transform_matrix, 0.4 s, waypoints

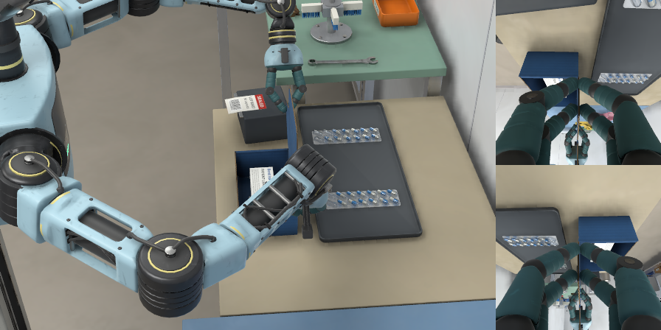R 535 -134 944, 10 57 -81, -98 18 0, 0, tips 19 -5 131, 19 9 131, -19 9 131, -19 -9 131. L 586 178 943, -9 -57 -82, 99 -16 0, 0, tips 19 7 131, 19 -7 132, -19 -7 132, -19 8 132. Base. Camera 227 -1233 1961, 15 76 -63, 98 -21 -3
right matrix: -0.145 -0.984 0.103 0.535 -0.802 0.178 0.571 -0.134 -0.580 0.000 -0.815 0.944; gripper: 0.000; thumb: 0.019 -0.005 0.131; index: 0.019 0.009 0.131; middle: -0.019 0.009 0.131; ring: -0.019 -0.009 0.131
left matrix: 0.130 0.987 -0.089 0.586 0.808 -0.158 -0.568 0.178 -0.575 0.002 -0.818 0.943; gripper: 0.000; thumb: 0.019 0.007 0.131; index: 0.019 -0.007 0.132; middle: -0.019 -0.007 0.132; ring: -0.019 0.008 0.132
base: 0.000 0.000 0.000

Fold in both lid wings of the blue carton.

right matrix: -0.202 -0.969 0.142 0.531 -0.789 0.247 0.562 -0.133 -0.580 0.001 -0.815 0.944; thumb: 0.019 -0.001 0.130; index: 0.019 0.004 0.130; middle: -0.019 0.004 0.129; ring: -0.019 -0.004 0.129
left matrix: 0.068 0.997 -0.047 0.583 0.816 -0.083 -0.573 0.178 -0.575 0.001 -0.818 0.942; thumb: 0.019 0.006 0.130; index: 0.019 -0.002 0.129; middle: -0.019 -0.002 0.129; ring: -0.019 0.004 0.129
